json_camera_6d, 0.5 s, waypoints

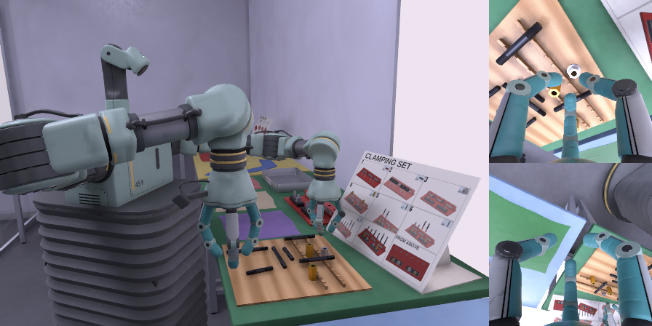R -21 154 621, 3 98 21, -9 -20 98, 40, tips 0 -29 147, 24 14 147, -24 14 147. L 230 189 1045, 3 98 20, 100 -4 7, 27, tips 0 21 147, 18 -11 146, -19 -11 146. Base. Camera 486, -3 -98 -20
{"right": {"position": [-0.021, 0.154, 0.621], "rotation": [-0.995, 0.050, -0.084, -0.092, -0.202, 0.975], "gripper": 0.040, "thumb": [0.000, -0.029, 0.147], "index": [0.024, 0.014, 0.147], "middle": [-0.024, 0.014, 0.147]}, "left": {"position": [0.230, 0.189, 1.045], "rotation": [-0.075, -0.199, 0.977, 0.997, -0.044, 0.068], "gripper": 0.027, "thumb": [0.000, 0.021, 0.147], "index": [0.018, -0.011, 0.146], "middle": [-0.019, -0.011, 0.146]}, "base": [0.000, 0.000, 0.000]}

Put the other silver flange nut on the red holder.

{"right": {"position": [-0.021, 0.153, 0.622], "rotation": [-0.995, 0.049, -0.084, -0.092, -0.201, 0.975], "gripper": 0.040, "thumb": [0.000, -0.029, 0.147], "index": [0.024, 0.014, 0.147], "middle": [-0.024, 0.014, 0.147]}, "left": {"position": [0.232, 0.205, 1.035], "rotation": [-0.071, -0.196, 0.978, 0.997, -0.047, 0.063], "gripper": 0.027, "thumb": [0.000, 0.021, 0.147], "index": [0.019, -0.010, 0.147], "middle": [-0.019, -0.011, 0.147]}, "base": [0.000, 0.000, 0.000]}
